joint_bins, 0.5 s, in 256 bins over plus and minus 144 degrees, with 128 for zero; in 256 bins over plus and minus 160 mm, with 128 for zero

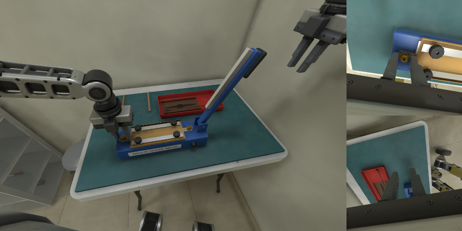R joints 120 38 -112 67 -68 96 -84, 532 -284 324, 0 0 -100, -94 -34 0, 24. L joints 101 60 -117 123 86 -73 80, 355 237 107, -1 1 -100, 30 -96 -1, 25. Torso joints 365. Base. Head 9 47. Camera 119 13 498, 67 11 -73, 16 -99 0

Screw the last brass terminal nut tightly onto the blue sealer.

128 128 128 128 128 128 128 55 127 128 129 128 127 127 151 58 128 128 128 128 128 128
